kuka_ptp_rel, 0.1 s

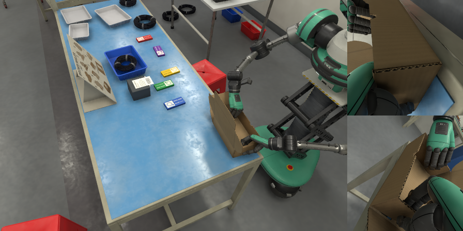R joints 46 33 -44 87 72 -64 -60, 543 -96 788, 24 -1 -97, 7 100 1, 0, tips 15 39 123, 20 51 124, 3 52 126, -13 48 122, -28 50 110. L joints 34 35 -40 88 68 -35 -89, 606 121 777, 74 -2 -68, 0 100 -3, 4, tips 14 -36 124, 21 -54 123, 4 -56 123, -13 -57 121, -27 -57 109. Torso joints 235. Base. Camera 1191 566 1794, -26 -59 -76, -92 39 1

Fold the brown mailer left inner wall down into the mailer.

R: PTP_REL {A1 -0.03, A2 0.04, A3 0.01, A4 0.06, A5 0.00, A6 0.01, A7 0.02}
R: GRIP(0.5)
L: PTP_REL {A1 1.57, A2 -0.08, A3 -0.01, A4 -1.25, A5 3.20, A6 -2.84, A7 -1.68}
L: GRIP(0.0)
L: SET_thumb({thumb_x -3.0, thumb_y 17.0, thumb_z 8.0})
L: SET_index({index_x 0.0, index_y -6.0, index_z 3.0})
L: SET_middle({middle_x 0.1, middle_y -3.0, middle_z 0.0})
L: SET_ring({ring_x -0.2, ring_y -1.5, ring_z 0.7})
